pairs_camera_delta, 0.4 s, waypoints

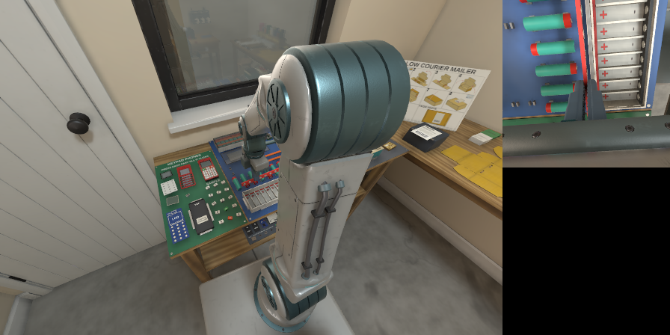R 16 33 680, 5 67 74, 44 65 -62, 3. Base. Camera 586, 0 -69 -72

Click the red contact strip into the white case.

position x=+10 y=+20 z=-2 rotation rx=-0.2 ry=+0.1 rz=-0.1 grip=-3 | base forward=+0 left=+0 turn_left=+0.0
